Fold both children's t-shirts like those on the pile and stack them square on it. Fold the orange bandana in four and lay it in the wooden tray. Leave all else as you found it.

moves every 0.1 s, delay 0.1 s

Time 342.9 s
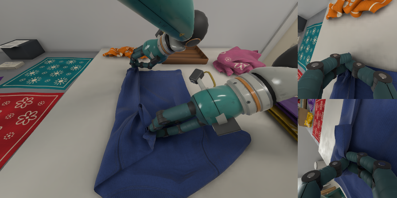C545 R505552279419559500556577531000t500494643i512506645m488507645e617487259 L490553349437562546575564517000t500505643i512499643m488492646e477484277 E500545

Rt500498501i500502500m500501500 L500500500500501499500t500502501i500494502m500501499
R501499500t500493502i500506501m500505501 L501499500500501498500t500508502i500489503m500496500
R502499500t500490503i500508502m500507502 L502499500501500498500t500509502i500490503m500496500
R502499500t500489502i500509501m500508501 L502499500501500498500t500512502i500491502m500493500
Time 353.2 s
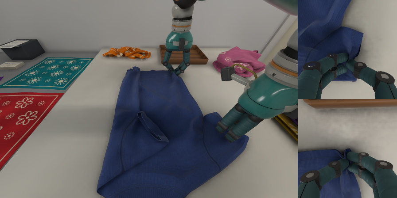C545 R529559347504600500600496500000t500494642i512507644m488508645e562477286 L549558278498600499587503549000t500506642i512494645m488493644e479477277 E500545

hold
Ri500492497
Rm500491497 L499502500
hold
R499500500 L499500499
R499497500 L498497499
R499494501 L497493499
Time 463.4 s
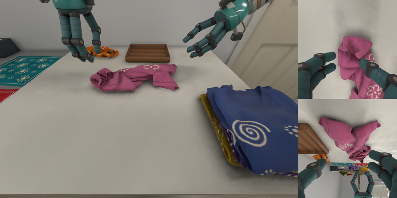C545 R536531342426567508496508400075t500453645i512546646m488546646e607479270 L462530325495600498519503598041t500530646i512472647m488472647e411448281 E500545

L505501498498511505500t500499500
L505502498498512506500
L505502499498513506500
L505502498498514506500
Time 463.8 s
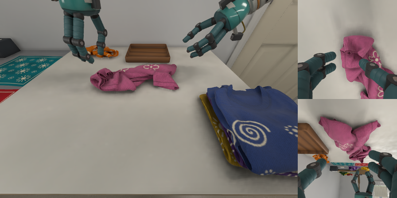C545 R536531342426567508496508400075t500453645i512546646m488546646e607479270 L464531324486599497535508593041t500529646i512472647m488472647e416448283 E500545

L506503498497514507500
L507503498497514507500
L507503498497515507500
L507503498497516508500
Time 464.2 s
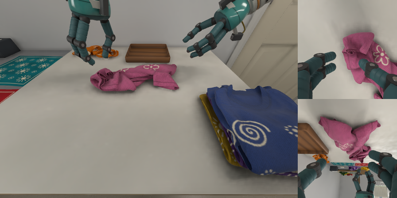C545 R536531342426567508496508400075t500453645i512546646m488546646e607479270 L466532323477597497551515585040t500529646i512472647m488472647e422449285 E500545

L507503498497516508500
L507504498496516508500
L507504498494515508500
L508503498492514508500
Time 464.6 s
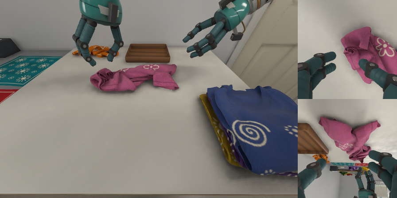C545 R536531342426567508496508400075t500453645i512546646m488546646e607479270 L469534322463593499569528566040t500529646i512472647m488472647e432451287 E500545

L509503498491514508500
L509503498491514508500
L509504498492513507500
L508504498493513507500
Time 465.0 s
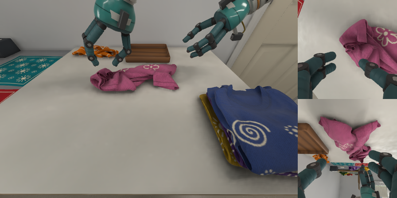C545 R536531342426567508496508400075t500453645i512546646m488546646e607479270 L472535322453588496577543548040t500529646i512472647m488472647e441453288 E500545

L507504498493513507500
L507504499493512507500
L506505499493511507500
L505505499494510506500
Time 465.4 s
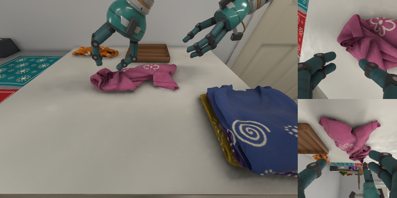C545 R536531342426567508496508400075t500453645i512546646m488546646e607479270 L475537321442581497578557525040t500529646i512472647m488472647e452458288 E500545

L504505499494509505500
L503505499494509505500
L503506499495509505500
L502506500496508505500
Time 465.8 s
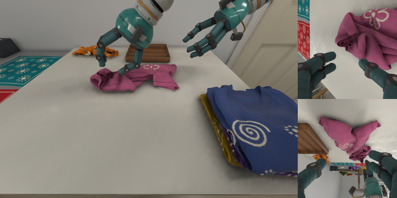C545 R536531342426567508496508400075t500453645i512546646m488546646e607479270 L477539320436577498576564510040t500529646i512472647m488472647e456461287 E500545

L501508500496507504500
L499516500497504502500
L498521500
L499515500
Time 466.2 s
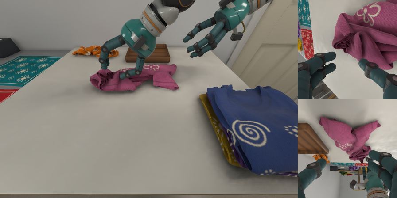C545 R536531342426567508496508400075t500453645i512546646m488546646e607479270 L477543320432573500573568499040t500529646i512472647m488472647e460465286 E500545

hold
hold
hold
hold
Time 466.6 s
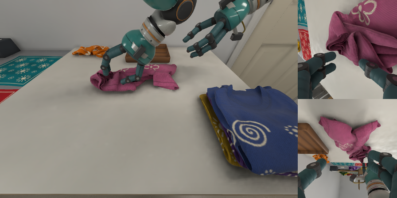C545 R536531342426567508496508400075t500453645i512546646m488546646e607479270 L477547320432573500573568499040t500529646i512472647m488472647e461468286 E500545

L499502501i500501500m500501500
L499505501
L499506501
L499506501t500499500
L498505500
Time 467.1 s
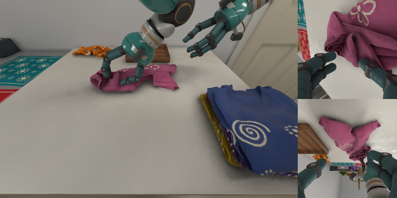C545 R536531342426567508496508400075t500453645i512546646m488546646e607479270 L476549321432573500573568499040t500529646i512472647m488472647e461469286 E500545

L496503500i500502500m500501500
L494502500t500498500m500502500
L493501500m500501500
L493501500m500501500
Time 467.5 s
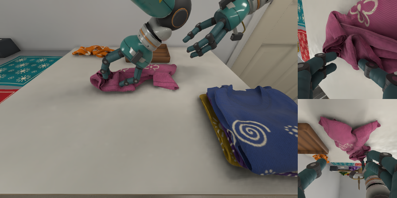C545 R536531342426567508496508400075t500453645i512546646m488546646e607479270 L474550321432573500573568499037t500528646i512474647m488474647e459470286 E500545

L493500500t500498499i500502499m500502499
L493501500t500499500i500501500m500501500
L494500500m500501500
L496500500
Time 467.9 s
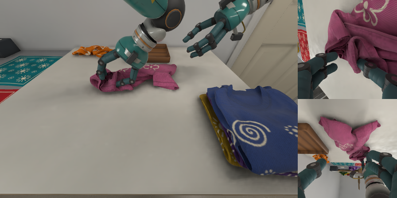C545 R536531342426567508496508400075t500453645i512546646m488546646e607479270 L472551321432573500573568499034t500526645i512475647m488475646e457469287 E500545

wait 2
L500500500
hold
L500501500t500497499i500502499m500502499
L500503500t500492498i500506499m500506499
L501504500t500495500i500505500m500505500
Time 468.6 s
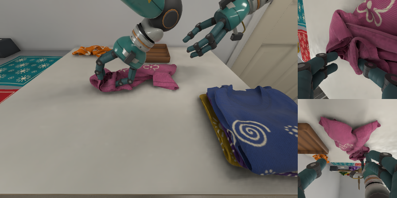C545 R536531342426567508496508400075t500453645i512546646m488546646e607479270 L471551321432573500573568499033t500526646i512475647m488475647e456469287 E500545

L501504500t500501500i500500501m500499500
L500504500t500497500i500503500m500502500
L500503500t500498500m500503500
L501503500t500496501i500506500
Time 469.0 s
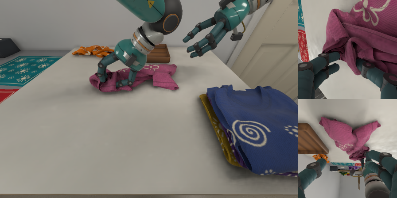C545 R536531342426567508496508400075t500453645i512546646m488546646e607479270 L471553321432573500573568499025t500521645i512480647m488479646e457470286 E500545

L501503500t500497501i500505500m500504501
L500502500t500496500i500505500m500504500
L500501500t500495500i500505500m500505500
L500501500t500495500i500505500m500505500
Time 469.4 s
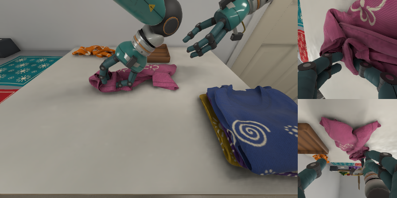C545 R536531342426567508496508400075t500453645i512546646m488546646e607479270 L471553321432573500573568499016t500517646i512485647m488483647e458471286 E500545

L500501500t500495500i500504500m500505500
Lt500498500i500501500m500502500
Lt500493497i500506498m500505498
Lt500488494i500510496m500509496
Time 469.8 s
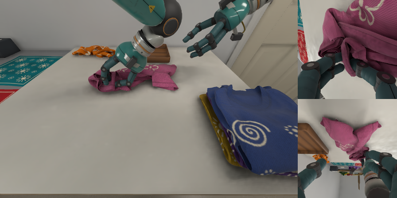C545 R536531342426567508496508400075t500453645i512546646m488546646e607479270 L471554321432573500573568499006t500512646i512489647m488488647e458471286 E500545

Lt500486494i500511496m500510496
Li500509496m500508497
Lt500490495i500510496m500508497
Lt500489495
hold
Li500511496m500508497
hold
Li500511495
Lt500488494i500511495m500509496
hold
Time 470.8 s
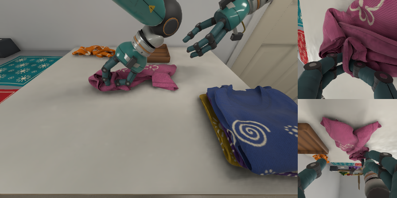C545 R536531342426567508496508400075t500453645i512546646m488546646e607479270 L471554321432573500573568499000t500506644i512493646m488493645e458471286 E500545

hold
L500500499
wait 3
L499499500
L499493500500500497500
L498486500500500494500
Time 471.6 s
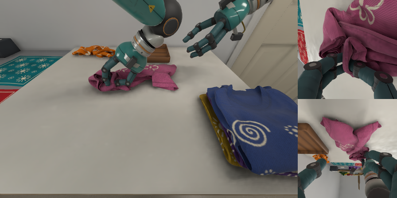C545 R536531342426567508496508400075t500453645i512546646m488546646e607479270 L471553320432573500573568499000t500506644i512493646m488493645e456470287 E500545

L497482500500500492500e481475504
L497481500500500491500
L496480500500500490500
L495480500500500488500
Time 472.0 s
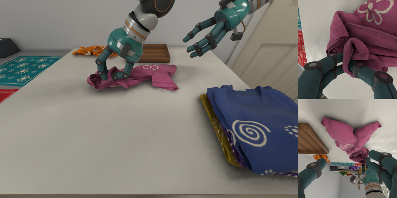C545 R536531342426567508496508400075t500453645i512546646m488546646e607479270 L470546321440580501580560499000t500506644i512493646m488493645e449461288 E500545

L494479500499500487500
L493479499499500487500
L493481499500500487500
L493483499500499488500
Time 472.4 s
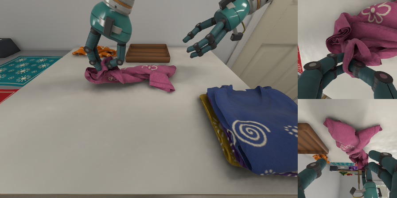C545 R536531342426567508496508400075t500453645i512546646m488546646e607479270 L468537320457590500590543498000t500506644i512493646m488493645e435452288 E500545

L493487499499499489500
L493490499499500490500
L494493499500500492500
L495494499500500493500
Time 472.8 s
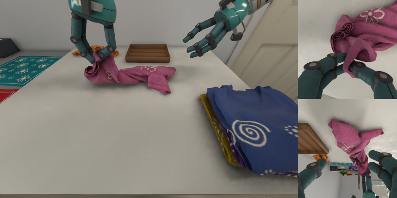C545 R536531342426567508496508400075t500453645i512546646m488546646e607479270 L466531320473596500596527499000t500506643i512493646m488493645e421447285 E500545

L497496499
hold
hold
hold
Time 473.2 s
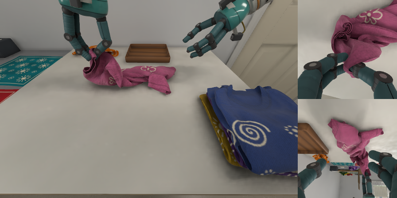C545 R536531342426567508496508400075t500453645i512546646m488546646e607479270 L464529320479598500598521499000t500506643i512493646m488493645e417447283 E500545

hold
hold
L500501501
hold
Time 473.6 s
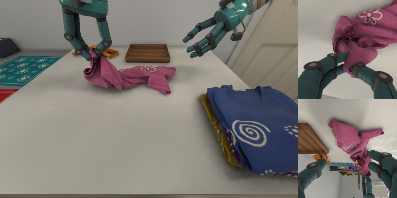C545 R536531342426567508496508400075t500453645i512546646m488546646e607479270 L464529320479598500598521499000t500506643i512493646m488493645e417447283 E500545

hold
hold
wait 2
R498497499 L499497500501498499500
R496495498 L498495500501495497500
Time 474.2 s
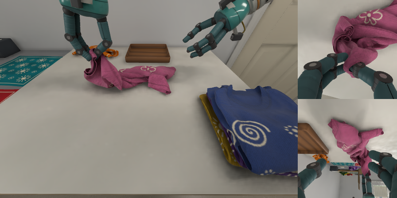C545 R536531342426567508496507400075t500453645i512546646m488546646e607479270 L464530320479598500598521499000t500506643i512493646m488493645e417447283 E500545

R495496497 L498493500501494497500
R495499496 L498494500501494497500
R496499496 L498494500502493497500
R495499497500500501500 L498493499502493497500
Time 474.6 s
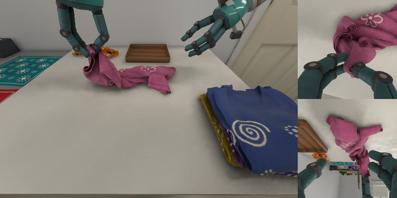C545 R533529341426567508496508400075t500453645i512546646m488546646e608478269 L464527320484599500598516510000t500506643i512493646m488493645e413445281 E500545

R495499497 L497492499502493497500
R494500496 L497492499501493497500
R494500496 L498492499501493497500
R494500496499499500500 L498492500502492497500
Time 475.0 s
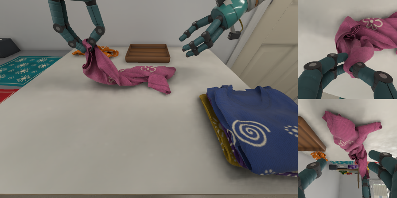C545 R531529339425566508496508400075t500453645i512546646m488546646e608478269 L463523320488599501597512519000t500506643i512493646m488493645e410444280 E500545

R494499496 L497491500502491496500
R493499495500500501500 L496490499502491496500
R493499495500500501500 L496489498502491496500
R493499495 L497489499502491496500
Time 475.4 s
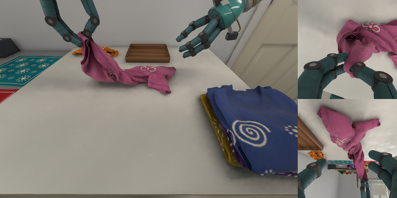C545 R528529337425566507496507400075t500453645i512546646m488546646e608478269 L461519319493600503594506533000t500506643i512493646m488493645e406442278 E500545

R492499494 L497489499503490496500
R491499494499500501500 L496488499503489496500
R491499494 L495487498502489495500
R491499494 L496487498502489495500
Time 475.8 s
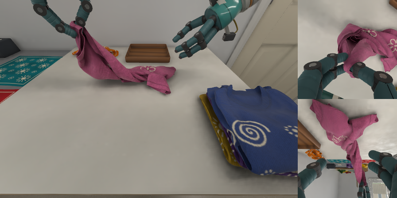C545 R524528335424565507497506400075t500453645i512546646m488546646e608478269 L460514319499600506588498547000t500506643i512493646m488493645e401439274 E500545

R492499494 L496487498503489495500
R491499494499499501500 L496486498503489495500
R491500494 L495486498503488495500
R490500494 L495486498502488495500
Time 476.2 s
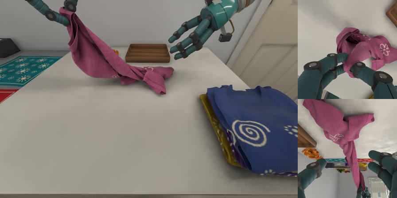C545 R520528332424564505497505400075t500453645i512546646m488546646e608478269 L458508318505599511578489561000t500506643i512493646m488493645e395437270 E500545

R490499493 L495486498501488495500
R491498493499500501500 L495486498501488494500e491492489
R491499494 L495485498500488494500
R491499494 L495485498500488495500
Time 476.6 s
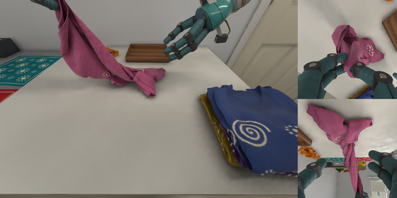C545 R516528329423564505497504400075t500453645i512546646m488546646e608477270 L456502317511598514564482574000t500506643i512493646m488493645e391434265 E500545

R491498494 L495485498500488495500
R492499494499500501500 L496486498499489495500
R491500494 L496486498499489496500
R492500495 L495486498500489496500
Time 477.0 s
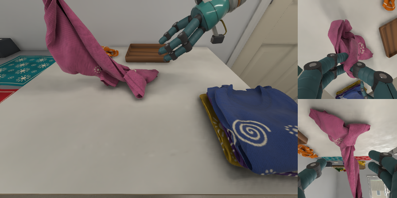C545 R512527327423563504497503400075t500453645i512546646m488546646e607477270 L454495317516598515549479585000t500506643i512493646m488493645e387432260 E500545

R492499495 L495487497500490495500
R492499494499499500500 L496488497500490495500
R492499494 L496488498500490496500
R493500495499500501500 L496488498500491497500
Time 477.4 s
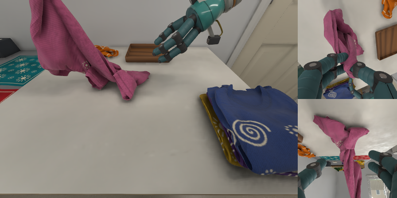C545 R509527325423563503498502400075t500453645i512546646m488546646e606477271 L452489315520596518533476591000t500506643i512493646m488493645e384430256 E500545

R493500496 L496489497499492497500
R494499496 L497489497499492496500
R494499496 L497489498500492496500
R494499496 L497490498500492497500
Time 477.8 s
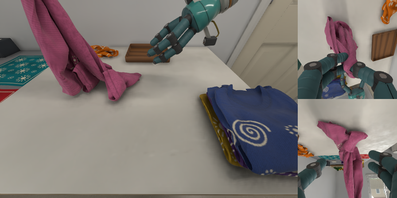C545 R506526323422562503498502400075t500453645i512546646m488546646e606477272 L450484314523595520519475595000t500506643i512493646m488493645e382429252 E500545

R495499496 L497491498500493497500
R495500497499500501500 L497491498500494497500
R495500497 L497491498500494497500
R495500497 L497492499500493498500
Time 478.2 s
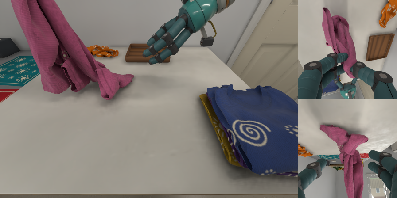C545 R503526321421562502498501400075t500453645i512546646m488546646e605477272 L449480314525594523508475596000t500506643i512493646m488493645e380429249 E500545

R496499496 L497492499500494498500
R496500497 L497492498500495498500
L498495499500496498500
R499500499
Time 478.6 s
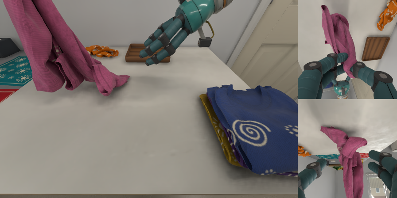C545 R501526320421562502498501400075t500453645i512546646m488546646e604476273 L448477313525593525499474597000t500506643i512493646m488493645e379428247 E500545

hold
hold
hold
hold
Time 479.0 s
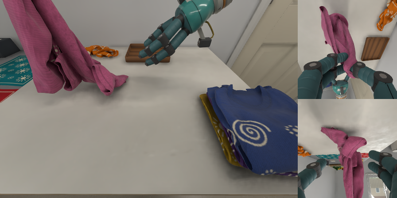C545 R501526320421562502498501400075t500453645i512546646m488546646e604476273 L448477313526593525498475597000t500506643i512493646m488493645e378428247 E500545

hold
L500499501
hold
hold
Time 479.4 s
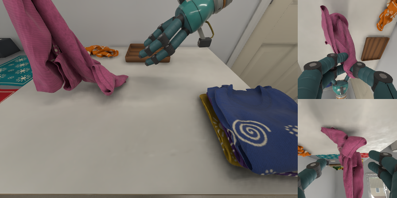C545 R501526320421562502498501400075t500453645i512546646m488546646e604476273 L448477313526593525498475597000t500506643i512493646m488493645e379428247 E500545

hold
hold
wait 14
R503498499 L504494501501500499500
R505495498501500501500t500501500i500499500m500499500 L508488501502500497500e502494498
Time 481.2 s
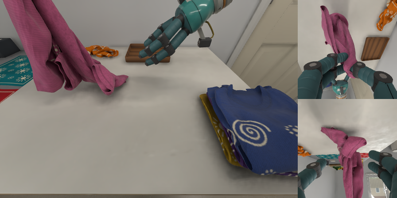C545 R501526320421562502498501400075t500453645i512546646m488546646e604476273 L448477313526593525498475597000t500506643i512493646m488493645e379428247 E500545

R507494496502500501500 L510484501503500496500
R507495496 L510482501503501496500
R508494496501501501500i500499500 L510481502503501495500
R509493495502501501500t500501500m500499500 L510479502504500494500
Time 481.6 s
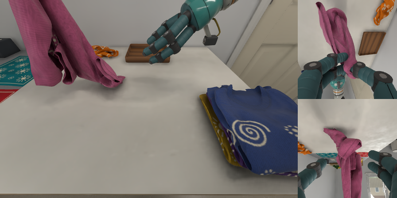C545 R504524318421561503498503400074t500454645i512545646m488545646e607475271 L452471314531591528497471596000t500506643i512493646m488493645e379426246 E500545

R510492495502501501500i500499500 L511476501505500494500
R510491495502501501500 L512474501505500494500i500511495
R511491494502501501500t500505500i500496500m500496500 L511472502505500493500
R512491493502501501500t500502500i500498500m500498500 L510471501505501493500
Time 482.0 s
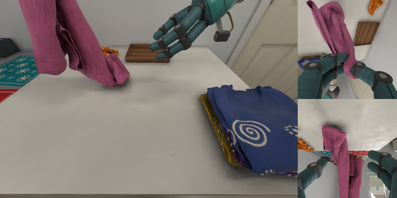C545 R508520316420560507496506400073t500455645i512544646m488545646e612473267 L457460315539586534494466594000t500506643i512493646m488493645e380425245 E500545

R512490494503501501500t500505500i500496500m500496500 L509470500506501493500
R512490494503501501500t500501500i500499500m500499500 L509470500507500492500
R512491494502501501500t500500501 L508470500507500492500
R511492494502501501500t500499500 L506472500506500493500e499495493
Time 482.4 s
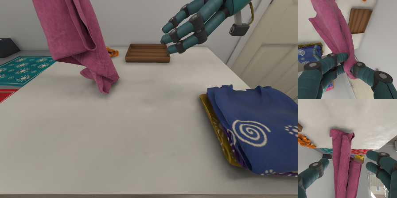C545 R513516313419558511494510401066t500459645i512541646m488541646e618470262 L461447315548577541491458590000t500506643i512493646m488493645e379424243 E500545

R509492495502501501500 L505474500506500493500
R509492495t500501500i500499500m500499500 L505476499506500493500
R508494495501501500500 L504479500505500494500
R507494496502501501500 L503480500504500495500
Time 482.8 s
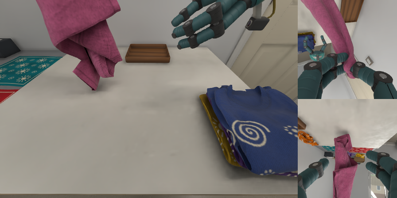C545 R518513311419557513492512401067t500458645i512541646m488541646e622468257 L464435315556568547486452586000t500506643i512493646m488493645e378423241 E500545

R507495497 L502482500504500496500
R506495497501500500500 L502484500504500496500
R504497498501500500500 L501491500
L500497500
